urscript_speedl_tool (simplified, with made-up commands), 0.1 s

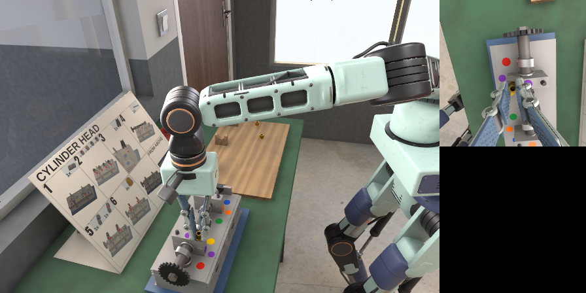R -76 547 500, 0 100 -1, -99 0 15, 12. Base. Camera 688, -3 56 83, 100 6 0

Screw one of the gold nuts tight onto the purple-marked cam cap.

speedl(in_tool([0.000, 0.000, 0.000, 0.05, -0.06, 2.05]), a=5)
rq_move(255)
set_base([0.000, 0.000, 0.00])
